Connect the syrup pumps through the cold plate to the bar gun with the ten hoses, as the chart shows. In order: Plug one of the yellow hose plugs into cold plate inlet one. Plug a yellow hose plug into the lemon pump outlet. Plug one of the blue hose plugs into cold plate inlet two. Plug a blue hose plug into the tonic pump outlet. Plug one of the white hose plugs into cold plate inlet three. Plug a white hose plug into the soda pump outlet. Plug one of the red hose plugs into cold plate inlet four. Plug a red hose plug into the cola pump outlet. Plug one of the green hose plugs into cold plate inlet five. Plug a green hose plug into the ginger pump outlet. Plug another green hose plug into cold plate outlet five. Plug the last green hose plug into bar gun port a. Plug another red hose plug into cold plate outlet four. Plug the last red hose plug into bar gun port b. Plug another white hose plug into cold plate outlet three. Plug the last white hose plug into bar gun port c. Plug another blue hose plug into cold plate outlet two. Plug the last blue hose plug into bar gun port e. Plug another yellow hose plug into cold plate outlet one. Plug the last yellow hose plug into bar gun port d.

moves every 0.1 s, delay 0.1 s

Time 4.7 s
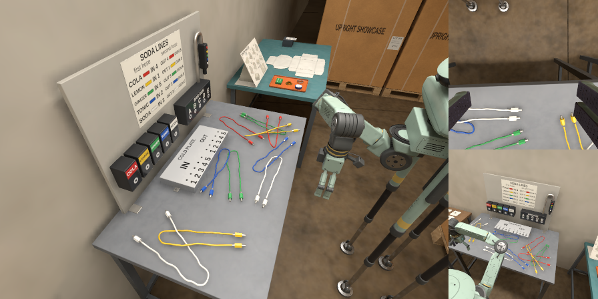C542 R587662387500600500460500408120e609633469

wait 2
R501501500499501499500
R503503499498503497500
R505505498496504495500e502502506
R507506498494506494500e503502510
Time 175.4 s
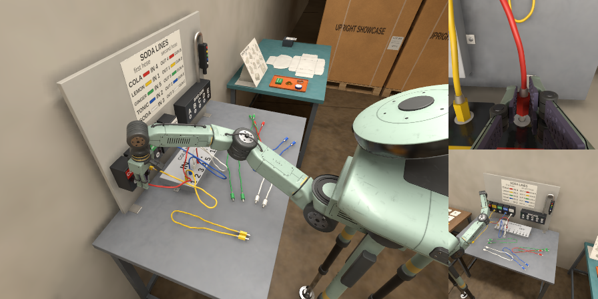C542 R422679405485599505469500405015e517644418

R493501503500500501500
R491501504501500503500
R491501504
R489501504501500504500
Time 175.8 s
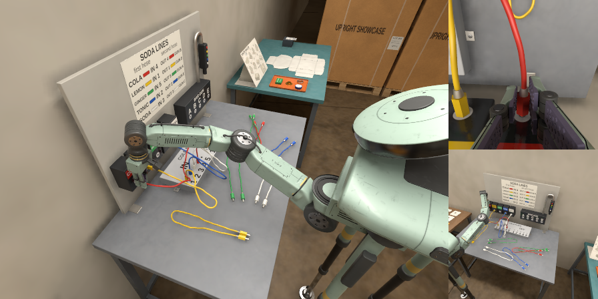C542 R421679406485599505469500405015e515645416

R490501504
hold
R497500501500500501500
R500500500500500499500
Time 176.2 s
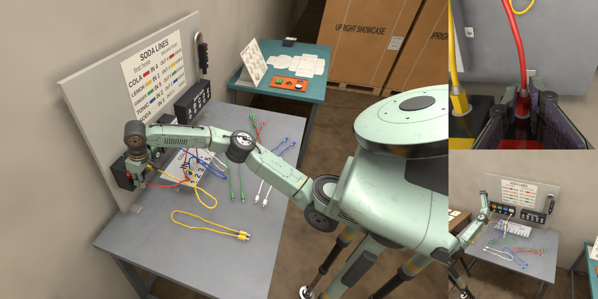C542 R419680406484598505469500405015e515645416

R501500500500500499500
R501500500
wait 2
R501500499499500499513
hold
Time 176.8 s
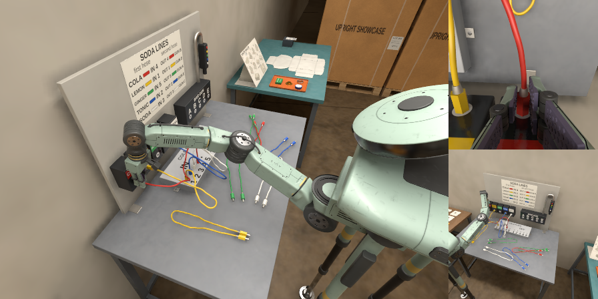C542 R419679406484599505469500405015e514645415

hold
hold
hold
hold
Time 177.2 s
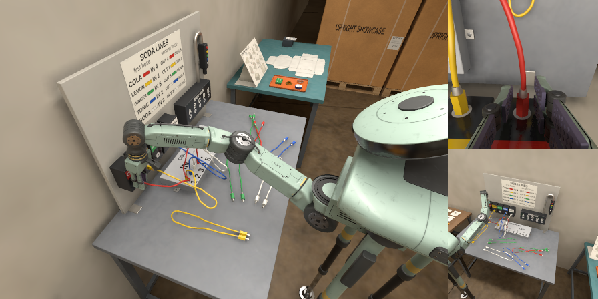C542 R420679406485599504469500405028e514645415

R500497500
R501491500
R507482498501500500504
R516473494e511483504
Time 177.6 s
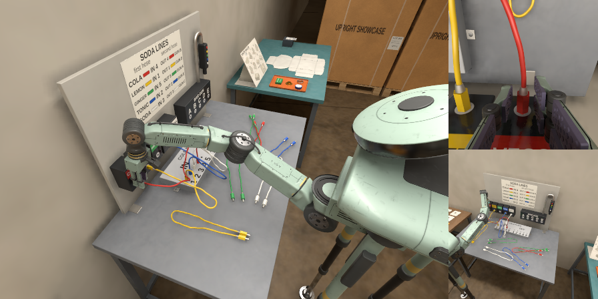C542 R420677406485599505469500405028e514645415

R529471489e521480515
R544474484e532481527
R554482480e537484532
R559488478e539487531
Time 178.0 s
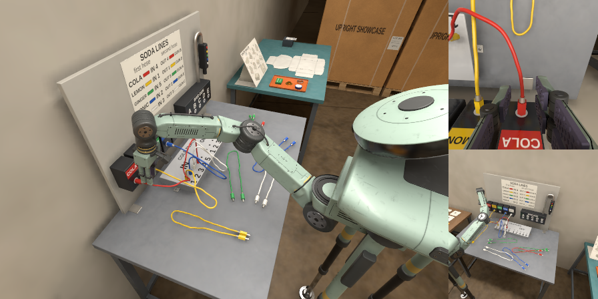C542 R434666400485599506469501405032e523637421

R560492477499496499500e537491527
R560493477499489498500e533494523
R560494478500479496500e529499521
R559496480500469495500e524506520
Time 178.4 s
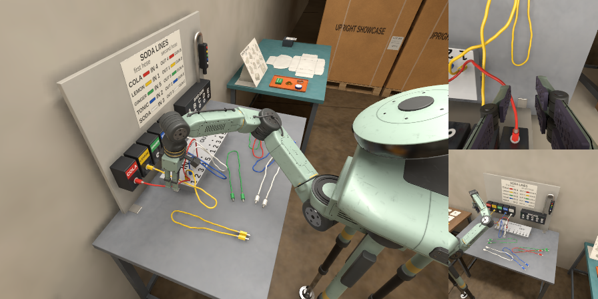C542 R459662391484599505479501402032e539633433

R557502489500462494500e523516522
R555512503500460495500e525527527
R549521518500459496500e534528529
R541529531499459496500e543525528
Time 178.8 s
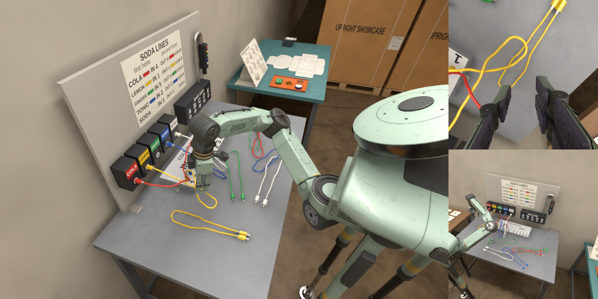C542 R483665389489599499532503405032e550638443

R532533538498459497500e550516522
R527535541498459497500e551514518
R526536543498459499524e549516514
R525536542498460500500e546518511
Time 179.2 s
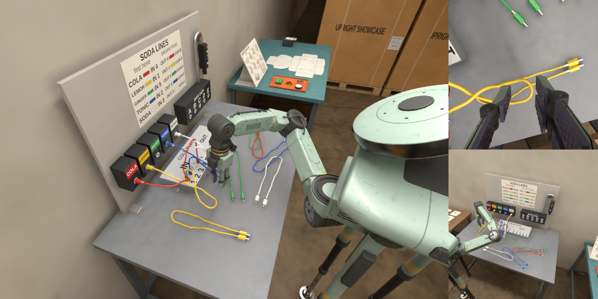C542 R496679404495600492580499439032e570647453

R525537542497460500500e543516507
R524538540497460501500e539519505
R521539534497465502500e533519503
R515538523498475501500e522521503
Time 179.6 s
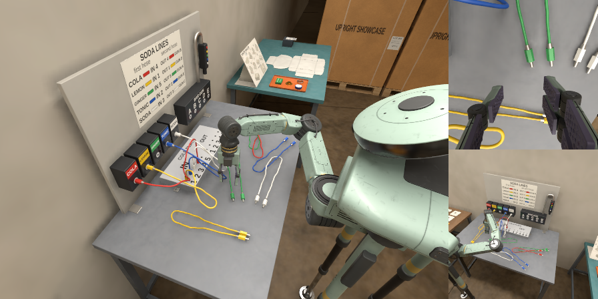C542 R507697423500599485600500498056e592657457

R508531513499486501500
R503522505
R501512502501499500500
R500504500
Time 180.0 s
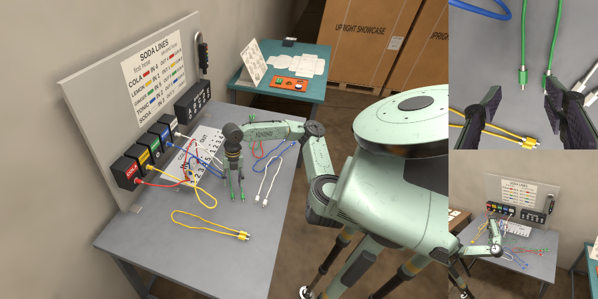C542 R510707427501599484599501510056e595664458

hold
hold
hold
R499506500500500500476
R499513500
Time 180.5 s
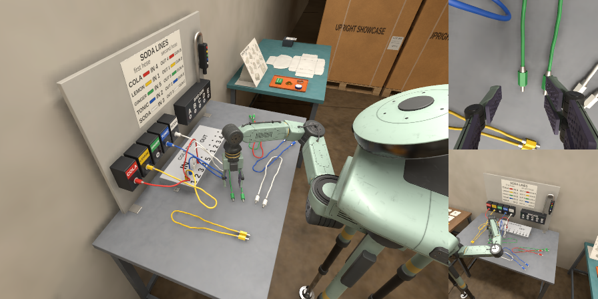C542 R509707427501599485599500510056e595664458

R499521500e501509501
R500526500e502512501
R500526501e502513501
R499522501e501510501
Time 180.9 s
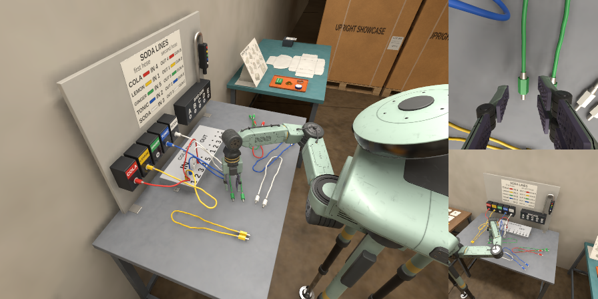C542 R509715427501599485599500510033e595667458

R500517500
R500512500500500500500
R500508500
R500506500
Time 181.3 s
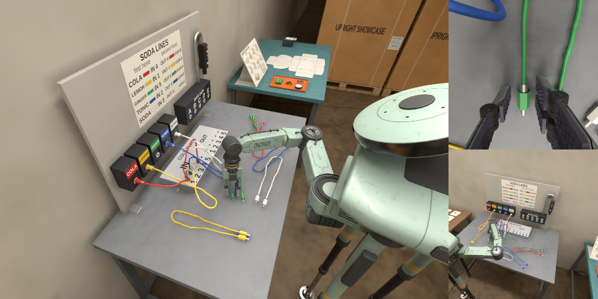C542 R509723427501599485599500510032e595672458

hold
hold
R500502500499500500468
hold
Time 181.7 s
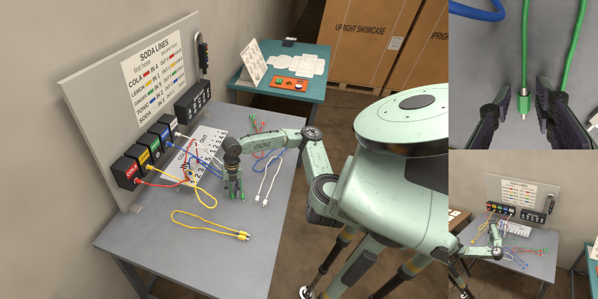C542 R509724427501599485599500510032e595672458

hold
R499502500500501500500
hold
hold
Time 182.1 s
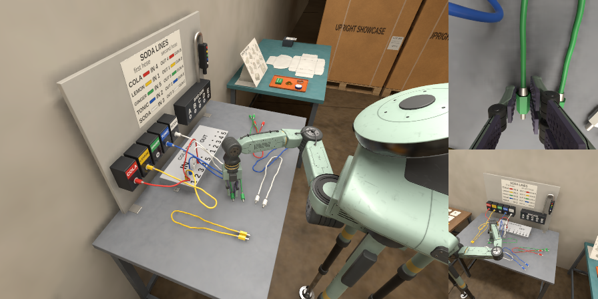C542 R509724427502599485600500510017e595672458

hold
hold
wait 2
R500496500
R500488500500499501500
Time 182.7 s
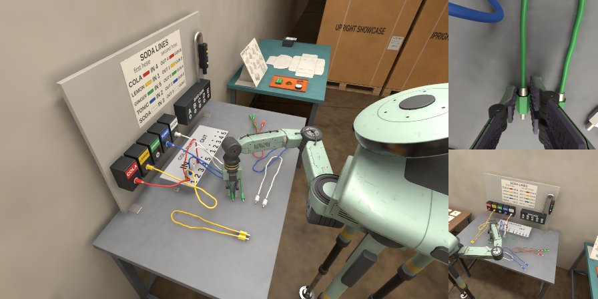C542 R509724427502599484600500510017e595672458

R500474501501498503500
R501463504503496506500e509481497
R503456509507492512500
R504453515512489518500
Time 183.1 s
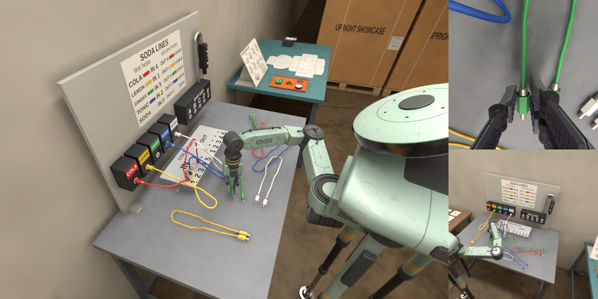C542 R509715428498599486599504513017e597668458

R506454521514487521500
R508459526515486520500e541505490
R511466534517486519500e545512487
R513474541518487519500e546523484
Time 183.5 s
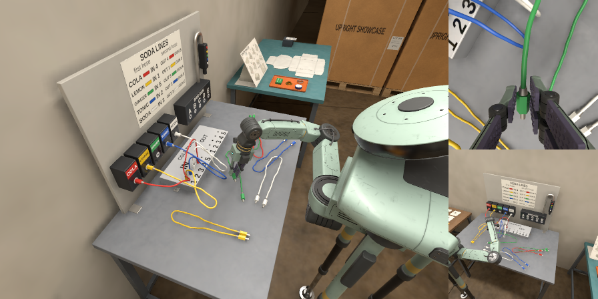C542 R512694437468595504589528536017e617667453

R513485546519488519500
R510493548520489518500
R501497550522490517500e529544481
R491498550523491516500
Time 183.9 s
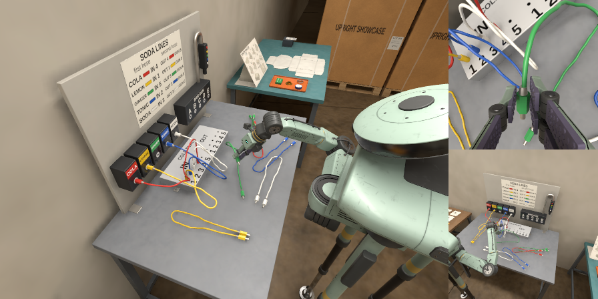C542 R517688457442579521571536560017e632685445

R481498547524492515500
R474497545525492516500
R470497543525494515500
R469499542526495515500e487536495
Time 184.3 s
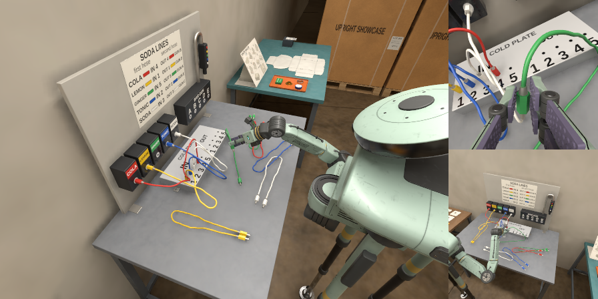C542 R510687474426558534558528577017e632697443

R469507539527496514500
R472513534525498513500e488538490
R482511520516499508500e493523493
R493505507e498508497
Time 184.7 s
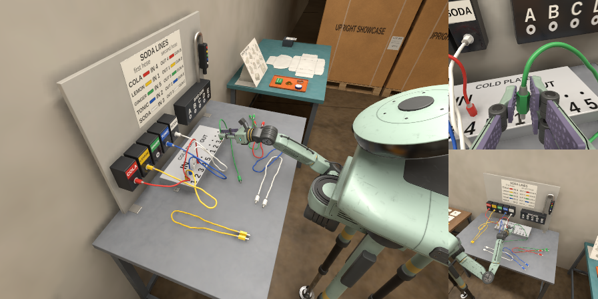C542 R497689492415525546549506587017e627713439

R499501500501500501500e500502499
hold
hold
hold
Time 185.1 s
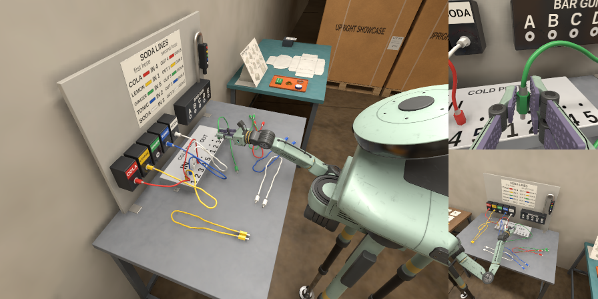C542 R496690493414522547549505587017e627714439

hold
R499501500
R499501499
hold
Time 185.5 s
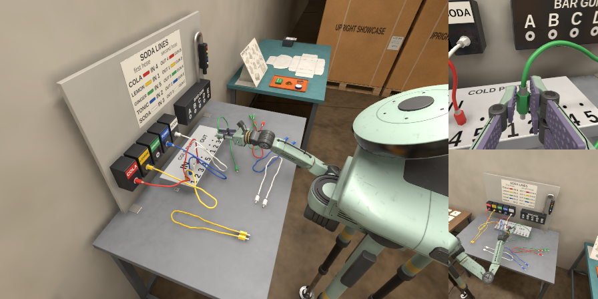C542 R496690493414522547549505587017e627714439

hold
hold
Re506489502
Re515469506
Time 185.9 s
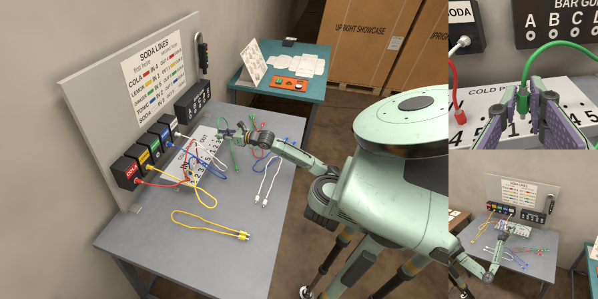C542 R496690492414522546549505587017e627714439

Re519455508
Re519450507
Re513450506
R500500500e509451505
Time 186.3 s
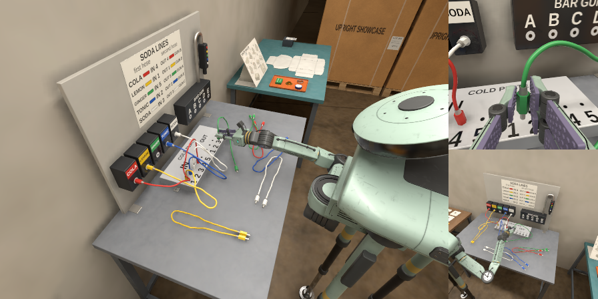C542 R496690492414522547549505587017e633698442

Re508452503
Re503456502
Re502461501
Re500466500
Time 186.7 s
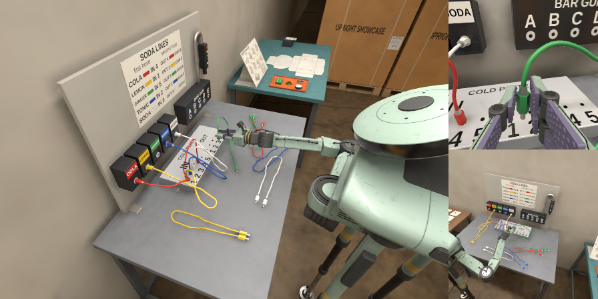C542 R496690492414522547549505587017e636679443

Re499465499
Re497468499
R500499500e495471499
Re496472498
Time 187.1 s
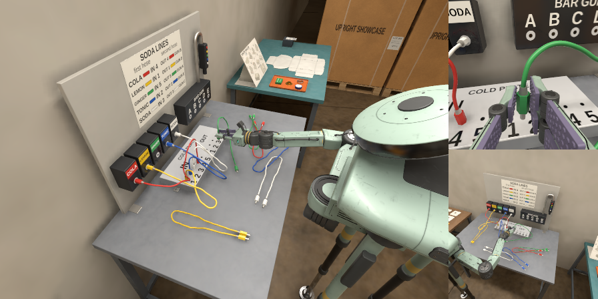C542 R496690492414522546549505587017e636665443

hold
R500500500e498491499
hold
hold
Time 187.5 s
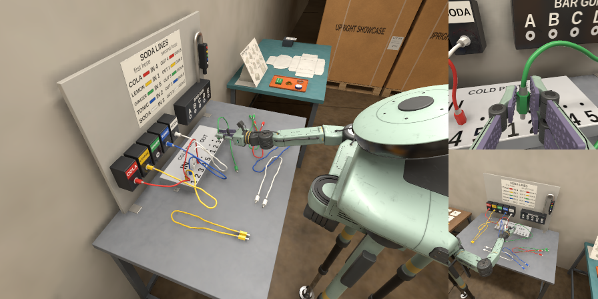C542 R496690492414522546549505587017e634657443

hold
R494521500504500502500
R485540496508500504500
R469539484507500503500
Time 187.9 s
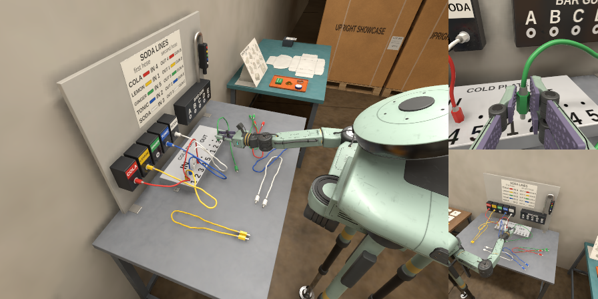C542 R494695492414520547548502588017e634661444

R459522473
R458507469
R464502474500500500500
R476500483
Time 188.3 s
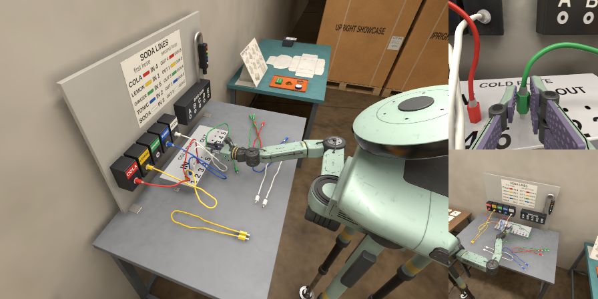C542 R478704482414516548549500587017e622680451

R485499489
R493499494
hold
hold
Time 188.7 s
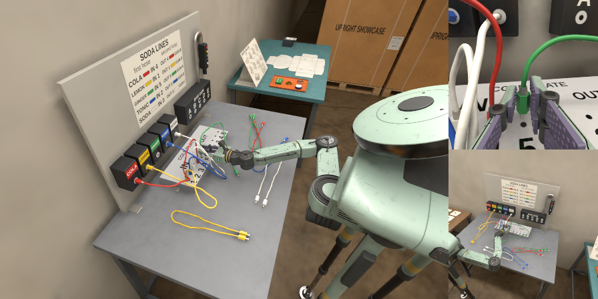C542 R473704478414516548548500588017e615681454

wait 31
R500503500501500500500
R501506500502500501500
R501507500502500501500
R500506500
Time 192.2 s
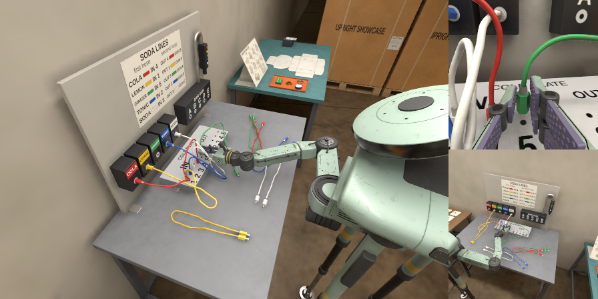C542 R473705478413514548548499588017e615683454

R500505500
R500505500
R500506500
R500507500
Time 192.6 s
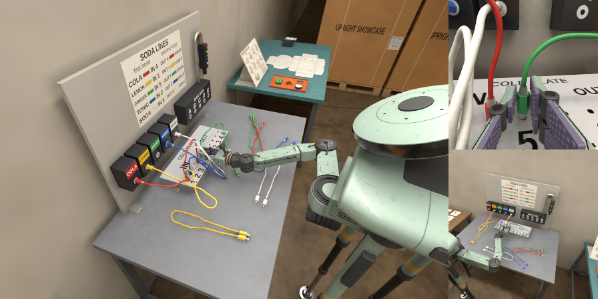C542 R473707478413514548548498588017e616685453

R499512500499500498500
R498516501498500496500
R498516501497500495500
R499518501497500495500
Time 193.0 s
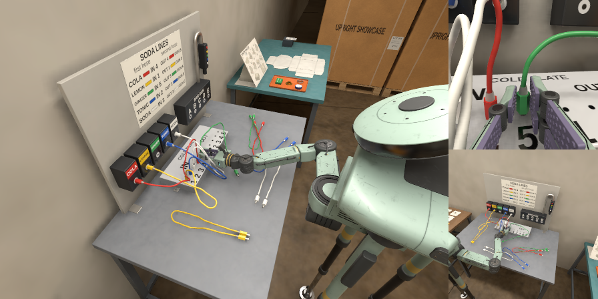C542 R473709478414515548548498588017e615686453

R498518501497500495500
R498516501497500495500
R497513501496500495500
R497512501496500495500
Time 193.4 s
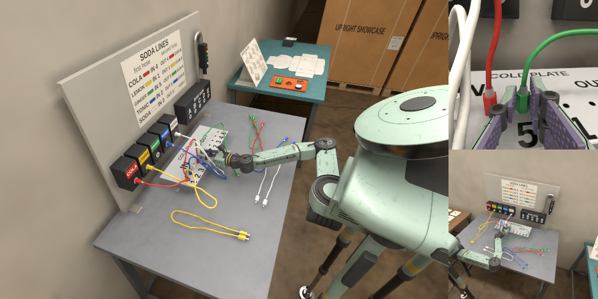C542 R473711478414518548548497588017e614684454

R498506500499500500500e502508499
R500500500502500505500e506526495
R500498500502500505500
hold
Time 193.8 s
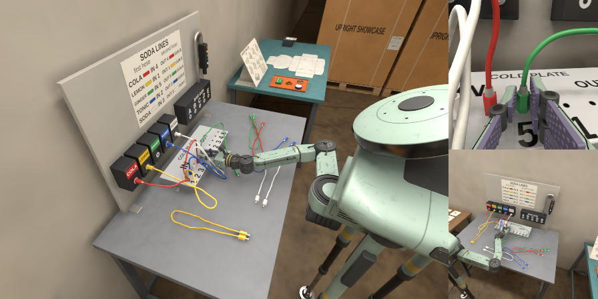C542 R473711478414516548548498587017e615687453

R499498500501500501500
hold
hold
hold
R500498500501500501511
